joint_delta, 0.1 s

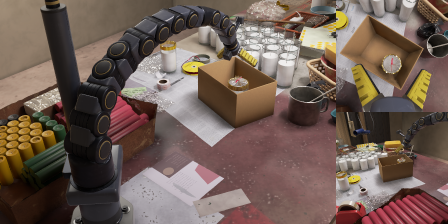R joints -59 21 8 10 -4 14 -7, 438 497 221, 35 43 -83, 78 -63 0, 88. Camera 172 -699 795, 1 84 -54, 100 -5 -5

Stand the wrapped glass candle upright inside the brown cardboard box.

R505487498512486497510500
